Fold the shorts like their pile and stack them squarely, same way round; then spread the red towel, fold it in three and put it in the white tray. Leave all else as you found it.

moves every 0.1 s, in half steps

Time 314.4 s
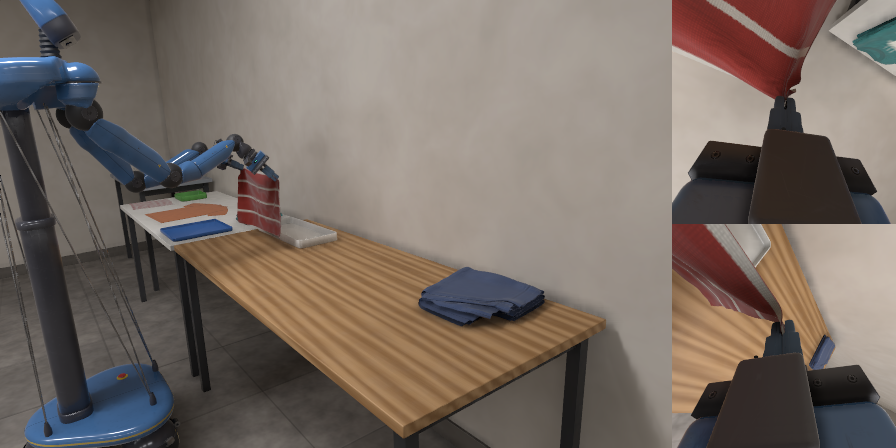C515 R433583761570571507570429506004e337566704 L380578840572547551434523572002e273580772

hold
hold
hold
hold
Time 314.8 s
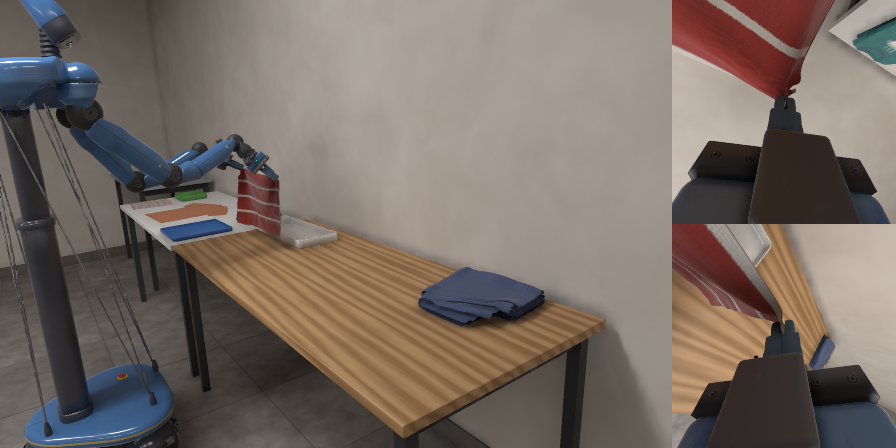C515 R433583761570571507570429507004e337566704 L380579840572547551434523572002e273580772

hold
hold
R500498500 L500498500
Re502506501 Le503506502
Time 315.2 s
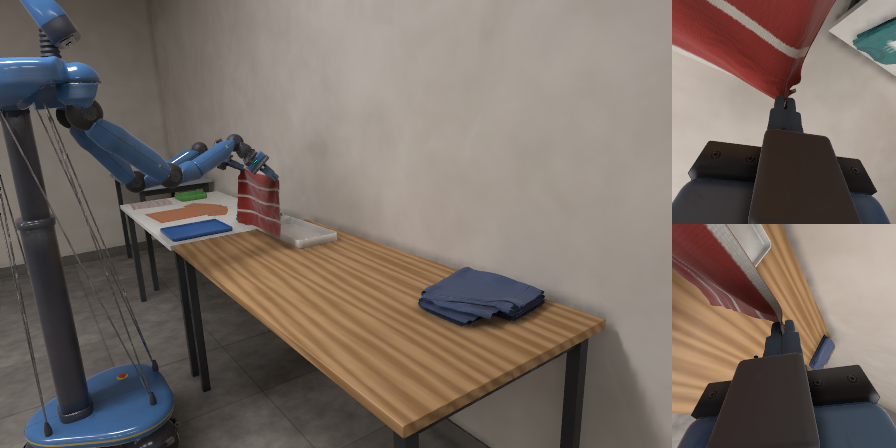C515 R433583761570571507570429507004e337566704 L380579840572547551434523572002e273580772

Re503512502 Le505512503
Re502514504 Le505514503
R500496500e504514505 Le507516504
Re506516506 Le507520504
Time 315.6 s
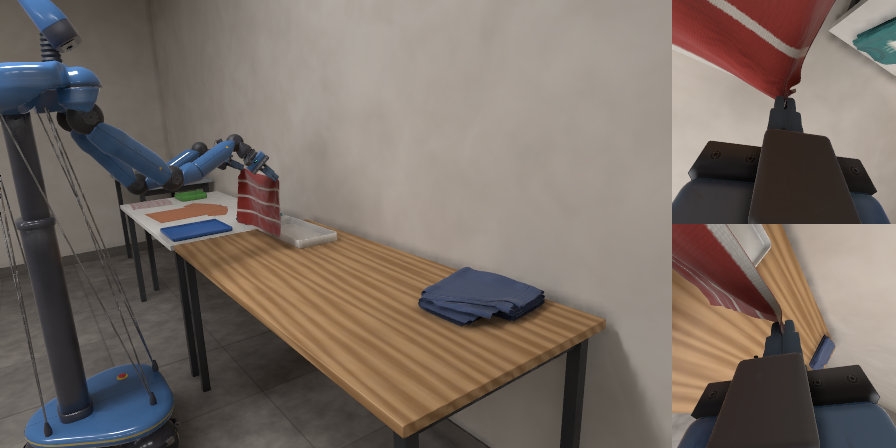C515 R433583761570571507571429507004e337569704 L380579840572547551434523572002e274583773

Re506520506 Le509522505
Re506522506 Le510522506
Re508522507 L500496500e512524507
Re509524508 Le514526508
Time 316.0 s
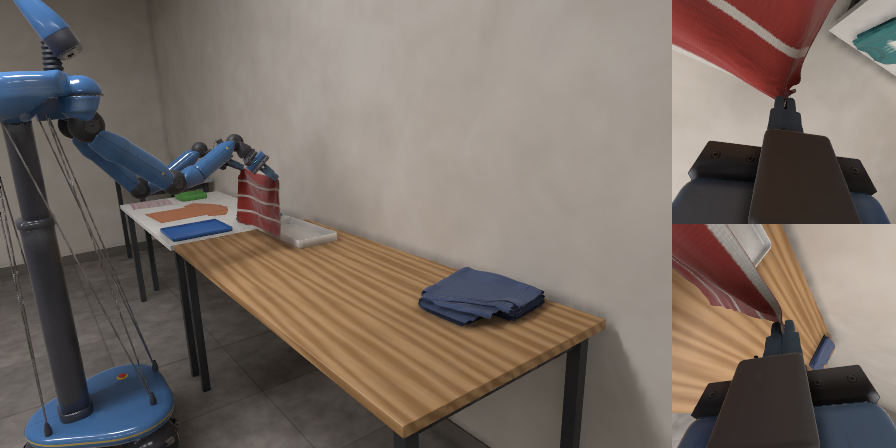C515 R433583761570571507571429507004e339574706 L380578840572547551434523572002e277588774

Re508524509 Le514528508
Re508524509 Le514528508
Re508524509 Le514526508
Re508522509 Le516526509
